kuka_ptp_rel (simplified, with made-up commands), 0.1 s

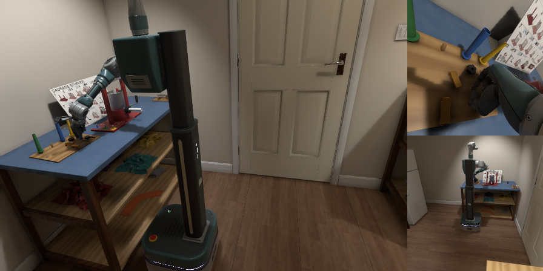R joints 75 14 -117 85 40 -75 121, 561 -7 782, 0 0 -100, 88 -48 0, 3, tips 18 33 107, 19 59 108, 6 44 66, -10 41 59, -21 40 53. Torso joints 738. Base. Camera -514 967 1349, 29 -86 -43, -96 -29 -7

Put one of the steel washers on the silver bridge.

PTP_REL {A1 3.11, A2 2.64, A3 -0.94, A4 4.33, A5 0.43, A6 0.51, A7 -0.91}
GRIP(0.3)
SET_thumb({thumb_x -0.6, thumb_y -2.4, thumb_z 1.1})
SET_index({index_x -0.9, index_y 1.1, index_z 1.2})
